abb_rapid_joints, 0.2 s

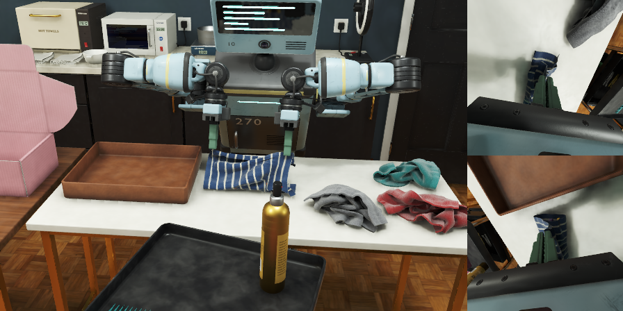R joints 151 39 -92 130 95 -90 6, 432 -138 920, 32 -3 -95, -94 9 -32, 2. L joints 152 31 -95 124 95 -84 -2, 445 83 915, 32 -3 -95, 94 -9 32, 2. Torso joints 261. Base. Camera 1674 38 1477, -90 -8 -43, -9 100 1
T_ROB_R: MoveAbsJ [150.9,39.4,-91.6,130.4,95.1,-90.1,6.2], vmax, fine, tool0;
T_ROB_R: g_MoveTo 1.6;
T_ROB_L: MoveAbsJ [152.3,30.9,-94.9,124.4,94.8,-83.7,-2.2], vmax, fine, tool0;
T_ROB_L: g_MoveTo 2.0;
Set_torso [260.8];
Set_base [0.0,0.0,0.0];

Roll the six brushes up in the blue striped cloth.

T_ROB_R: MoveAbsJ [150.2,39.4,-91.9,134.6,93.8,-89.6,10.5], vmax, fine, tool0;
T_ROB_R: g_MoveTo 3.7;
T_ROB_L: MoveAbsJ [151.7,30.9,-95.3,128.0,93.2,-83.3,1.4], vmax, fine, tool0;
T_ROB_L: g_MoveTo 3.9;
